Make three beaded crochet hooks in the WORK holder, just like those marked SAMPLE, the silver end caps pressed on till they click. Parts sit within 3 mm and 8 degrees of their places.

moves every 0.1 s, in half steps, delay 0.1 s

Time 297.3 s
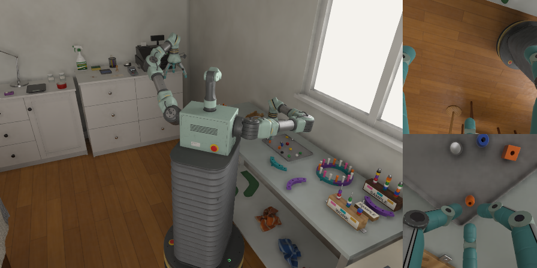C529 R617750688500600500426500433024t500480647i517510647m483510647e647691624 L452664749500600500594500467142t500582647i571459647m429459647e424629689

hold
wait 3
R501498496
hold
hold
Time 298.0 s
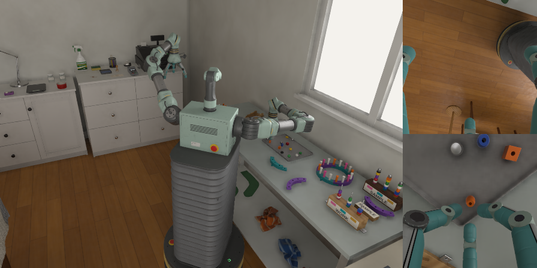C529 R618750688500600500426500433024t500480647i517510647m483510647e647691624 L452664749500600500594500467142t500582647i571459647m429459647e424629689

hold
R503508497
R507520496
R507532496
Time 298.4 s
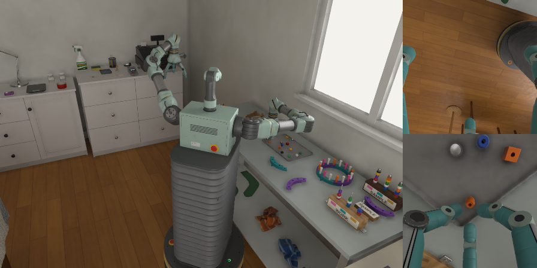C529 R618751688500600500426500433024t500480647i517510647m483510647e647692624 L452664749500600500594500467142t500582647i571459647m429459647e424629689

R505536496
R501532498501500502500
R499526498
hold
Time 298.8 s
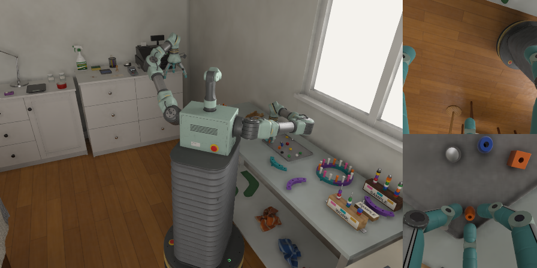C529 R619757688500600500426500433024t500480647i517510647m483510647e647695623 L452664749500600500594500467142t500582647i571459647m429459647e424629689

hold
R499498498
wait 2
Rt500505500i496497500m505497500
hold
Rt500505500i495497500m505497500
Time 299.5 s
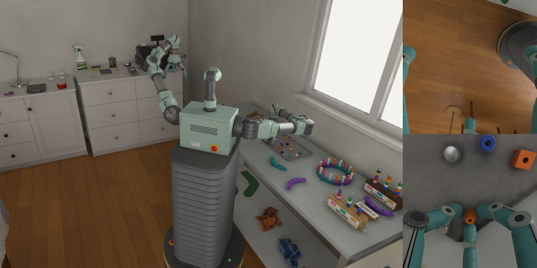C529 R619758688499600500426500433020t500482647i515509647m484509647e647696623 L452664749500600500594500467142t500582647i571459647m429459647e424629689

Rt500505500i495497500m505497500
Rt500505500i495497500m505497500
Rt500501499i498499499m502499499
Rt500503498i495497497m505497497
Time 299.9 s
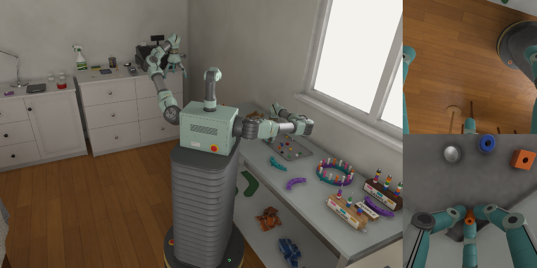C529 R619758688499600500426500433012t500486648i512507648m488507648e647696623 L452664749500600500594500467142t500582647i571459647m429459647e424629689

Rm505497496
R499488498t500504498
R499472498
R504444491
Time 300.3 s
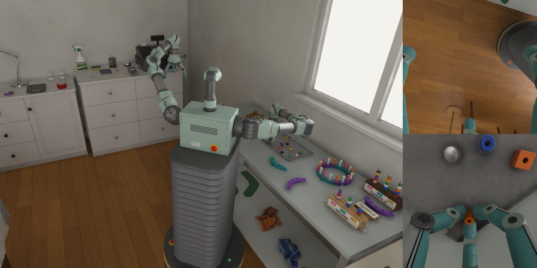C529 R619757688499600500426500433011t500486647i511506647m489507646e647695623 L452664749500600500594500467142t500582647i571459647m429459647e424629689

R513420480
R529410458500504500500
R547418432500512500500
R562434411500520500500
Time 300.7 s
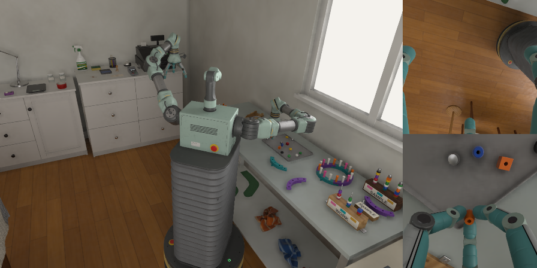C529 R621746685500600500425500434011t500486647i511506647m489507646e649690620 L452664749500600500594500467142t500582647i571459647m429459647e424629689

R571450400500526500500
R574464395498530501500
R574472395498530501500m503497498
R574478395498528501500
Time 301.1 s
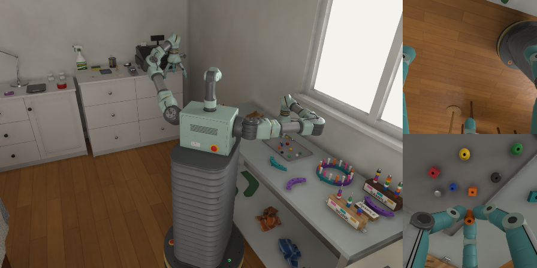C529 R633737669500600501417500445011t500486647i511506647m489507646e654684601 L452664749500600500594500467142t500582647i571459647m429459647e424629689

R575480393500526500500
R574480391499524498500
R574480391499524498500
R572480391498526501500
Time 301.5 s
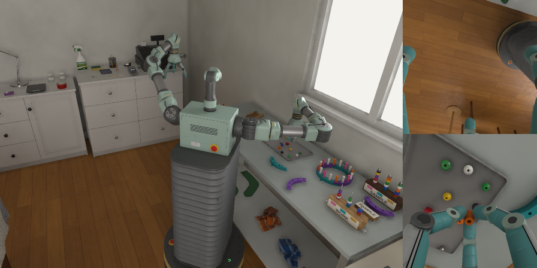C529 R646733650499600501409500459011t500486647i511506647m488506646e654683580 L452664749500600500594500467142t500582647i571459647m429459647e424630689

R568480391498526501500
R565480387500526500500
R560480385499526498500
R557480381499526498500
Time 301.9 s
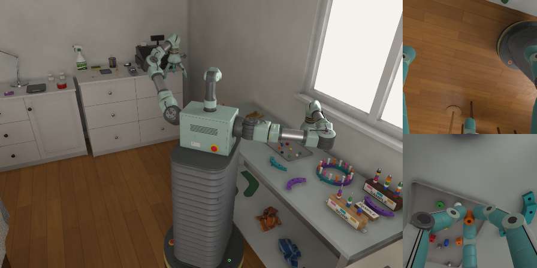C529 R659730631499600500403499474011t500486647i511506647m488506646e651682561 L452664749500600500594500467142t500582647i571459647m429459647e424630689

R553480380498526501500e465500416
R548480380500526500500m504498498
R543480377500526500500
R539480376499524498500
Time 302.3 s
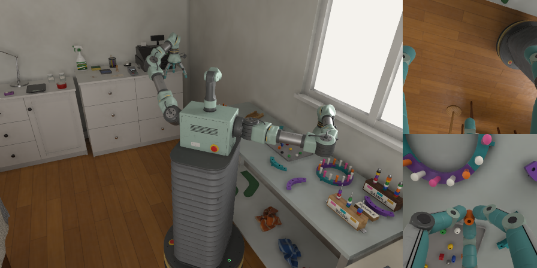C529 R670727607499600501400499492011t500486647i511506647m488507646e642681542 L452664749500600500594500467142t500582647i571459647m429459647e424630689

R536480373498524499500
R532480374498526501500e455488440
R528480373498526501500e454494443
R523480372500526500500
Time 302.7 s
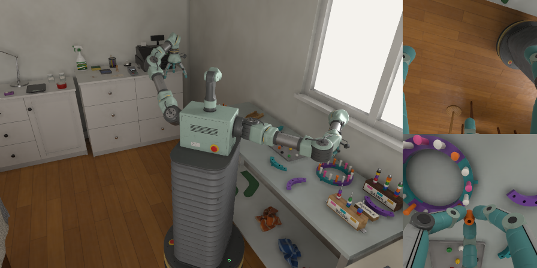C529 R676724588499600500400499506011t500486647i511506647m488507646e635679532 L452664749500600500594500467142t500582647i571459647m429459647e424630689

R518480370499524498500
R516480368499524498500
R512480369499524498500
R510478370500524500500e456484463
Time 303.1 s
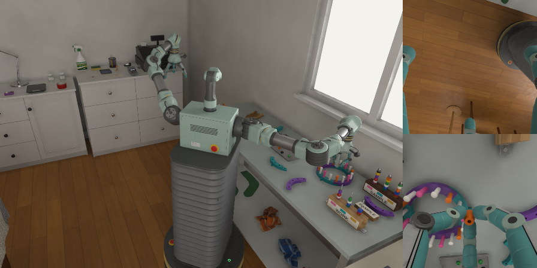C529 R680721565500600500402500521011t500486647i511506647m488507646e626677522 L452664749500600500594500467142t500582647i571459647m429459647e424629689

R507480369498524501500
R507480369498524501500
R506482369498526501500
R506482369500528500500
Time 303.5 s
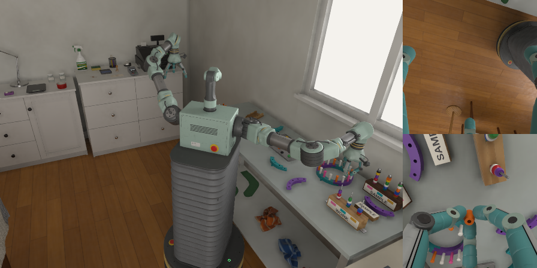C529 R682718542499600500406499535011t500486647i511506647m488507646e619673516 L452664749500600500594500467142t500582647i571459647m429459647e424629689

R505484367499530498500e485486490
R506490371499528498500e493492496
R506496377498524499500e505494503
R504504399498516501500
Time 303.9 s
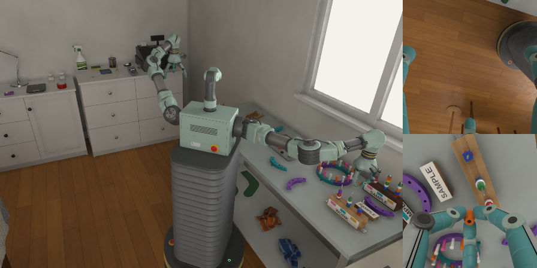C529 R683716519500600501414499551011t500486647i511506647m488507646e615670514 L452664749500600500594500467142t500582647i571459647m429459647e424630689

R502512429
R500512458
Ri496496497m504498499
R498502494
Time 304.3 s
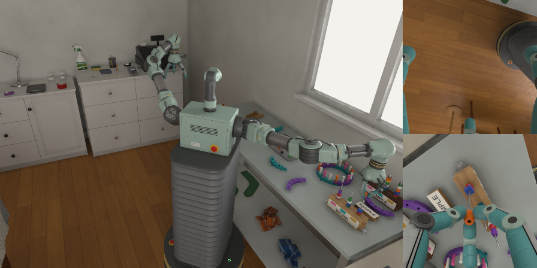C529 R684718505499600500418499557011t500486647i511506647m488507646e616670515 L453664749500600500594500467142t500582647i571459647m429459647e424630689

hold
hold
hold
hold
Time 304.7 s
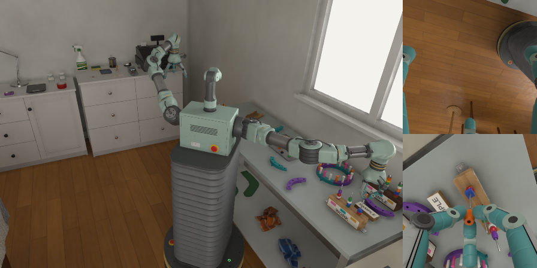C529 R684718504499600500418499557011t500486647i511506646m488507647e617670515 L452664749500600500594500467142t500582647i571459647m429459647e424630689

hold
R496496499
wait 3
R497504497499502498500i495498498
R496512495
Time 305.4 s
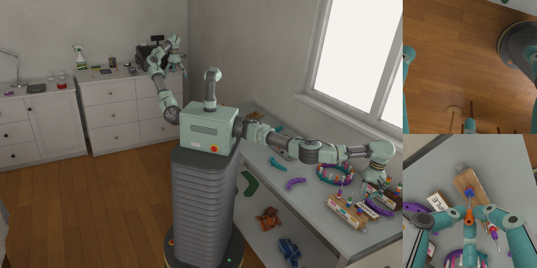C529 R684718504499600500418499557011t500486647i511506646m488507647e616670515 L452664749500600500594500467142t500582647i571459647m429459647e424630689

R497516497501502498500
R498516499
R496516501
R497514503
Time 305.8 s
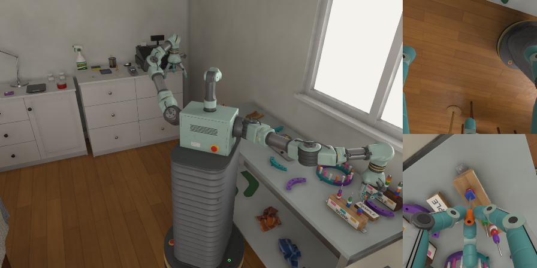C529 R684721504500600500418500558011t500486647i511507647m488507647e615673514 L452664749500600500594500467142t500582647i571459647m429459647e424630689

hold
R498502501
hold
hold
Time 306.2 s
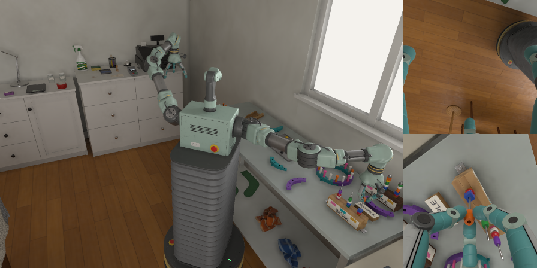C529 R684723504500600500418500558011t500486647i511507647m488507647e615674514 L452664749500600500594500467142t500582647i571459647m429459647e424630689

hold
R498512499
R498528499
R498546499
R497554497
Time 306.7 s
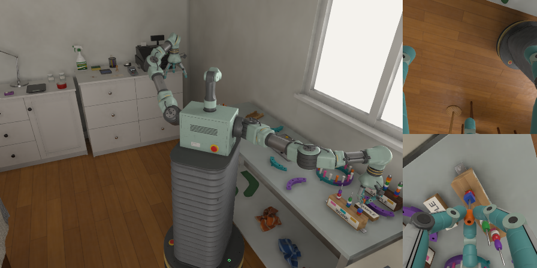C529 R684728504500600500418500558011t500486647i511507647m488507647e615677513 L452664749500600500594500467142t500582647i571459647m429459647e424630689

R497550497
R497538497
R498520499
Ri497497498m504497498
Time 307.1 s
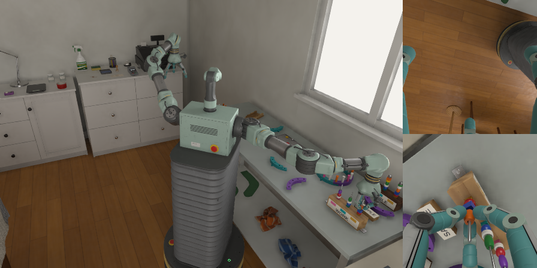C529 R684736504500600500418500558011t500486647i511507647m488507647e614682513 L453664749500600500594500467142t500582647i571459647m429459647e424630689

hold
hold
hold
hold
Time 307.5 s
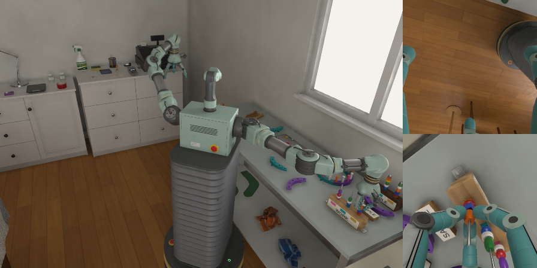C529 R684736504500600500418500558011t500486647i512506647m488507647e614682513 L452664749500600500594500467142t500582647i571459647m429459647e424630689

Rt500502499m503498498
Rt500501500i499499500m501499500
Rt500499500i501500500m499500500
Rt500498500i502501500m498501500
Rt500497500i503502500m497502500
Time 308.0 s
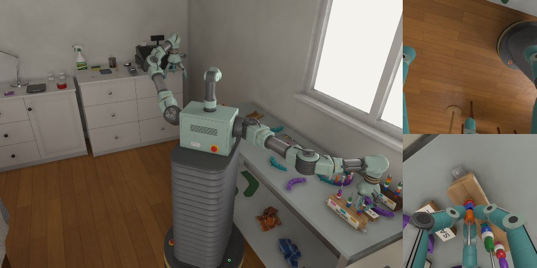C529 R684736504500600500418500558014t500485647i513507647m487507647e614682513 L452664749500600500594500467142t500582647i571459647m429459647e424630689

Rt500496500i504502500m496502500
Rt500495500i505503500m494503500
Ri504503500
Rm497502500
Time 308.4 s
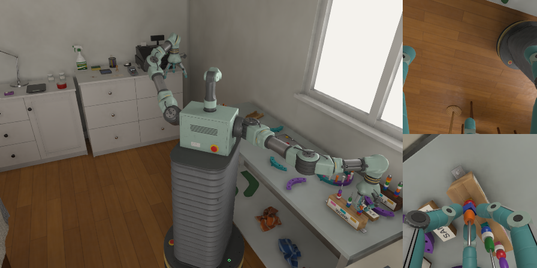C529 R684736504500600500418500558023t500480647i517509647m483510647e614682513 L452664749500600500594500467142t500582647i571459647m429459647e424630689

hold
R498494499
R498478499e502494501
R498458499
R498426501
